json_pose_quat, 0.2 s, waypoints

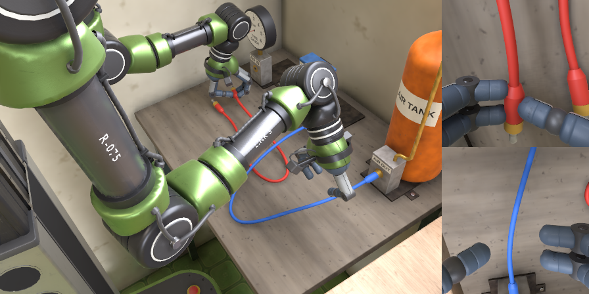R 448 -143 122, 3 11 -99, -10 99 10, 38, tips 0 -29 129, 12 27 130, -12 27 130. L 459 297 36, 25 -8 -97, -93 27 -26, 6, tips 0 11 125, 12 -13 130, -12 -13 130. Base. Camera 111 -561 794, 22 66 -72, 91 -41 -11
{"right": {"position": [0.448, -0.143, 0.122], "rotation": [0.020, -0.051, 0.997, 0.052], "gripper": 0.038, "thumb": [0.000, -0.029, 0.129], "index": [0.012, 0.027, 0.130], "middle": [-0.012, 0.027, 0.130]}, "left": {"position": [0.459, 0.297, 0.036], "rotation": [0.076, -0.597, 0.792, -0.107], "gripper": 0.006, "thumb": [0.000, 0.011, 0.125], "index": [0.012, -0.013, 0.130], "middle": [-0.012, -0.013, 0.130]}, "base": [0.000, 0.000, 0.000]}

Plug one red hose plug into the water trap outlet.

{"right": {"gripper": 0.039}, "left": {"position": [0.468, 0.265, 0.038], "rotation": [0.071, -0.509, 0.845, -0.146], "gripper": 0.000, "thumb": [0.000, -0.001, 0.119], "index": [0.012, 0.001, 0.121], "middle": [-0.012, 0.001, 0.122]}}
